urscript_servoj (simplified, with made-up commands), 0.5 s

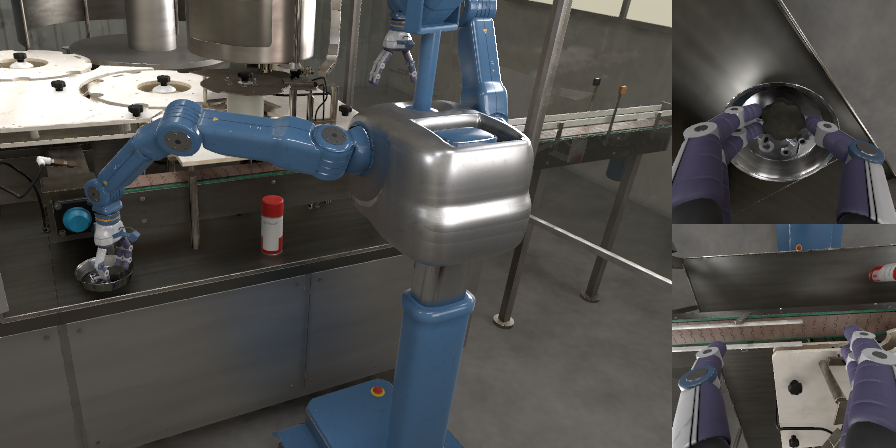R joints 161 0 80 0 -81 -90, 548 -225 492, 0 0 -100, 0 100 0, 126, tips 0 -75 146, 12 74 147, -12 74 147. L joints 116 63 61 -33 -45 -81, 425 674 51, 1 1 -100, -72 69 0, 47, tips 0 33 145, 12 -32 146, -12 -31 147. Torso joints 745. Camera -998 793 905, 78 -43 -46, -45 -89 7
right: servoj([2.8178, 0.0000, 1.3915, -0.0001, -1.4102, -1.5707])
right: rq_move(0)
right: set_thumb([0.000, -0.075, 0.146])
right: set_index([0.012, 0.074, 0.147])
right: set_middle([-0.012, 0.074, 0.147])
left: servoj([2.0322, 1.1042, 1.0734, -0.5686, -0.7799, -1.4053])
left: rq_move(160)
left: set_thumb([0.000, 0.033, 0.145])
left: set_index([0.012, -0.032, 0.146])
left: set_middle([-0.012, -0.031, 0.147])
set_torso([0.745])

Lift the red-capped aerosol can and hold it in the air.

right: servoj([2.8127, -0.0005, 1.3862, 0.0002, -1.4114, -1.5706])
left: servoj([2.2928, 1.1984, 1.1470, -0.8539, -0.9276, -1.2637])
left: rq_move(156)
left: set_middle([-0.012, -0.033, 0.147])
